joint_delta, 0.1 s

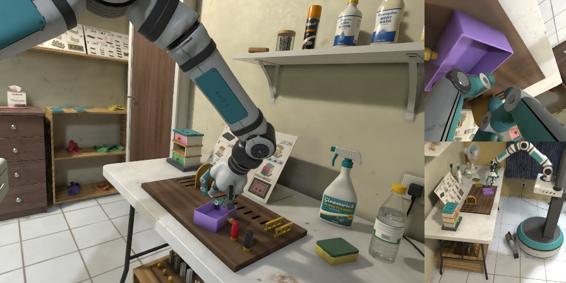R joints 1 44 88 43 61 -127, 641 140 854, -7 60 -80, -14 79 60, 18, tips 0 -14 147, -20 7 93, 11 14 147, -11 15 146, -47 -15 147. Torso joints 611. Base. Camera 298 -436 1153, 48 85 -20, 88 -47 10

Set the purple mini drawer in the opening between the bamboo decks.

R497569374398570483500t500499500i500500501m500500500r500500500l500500500 B500500500
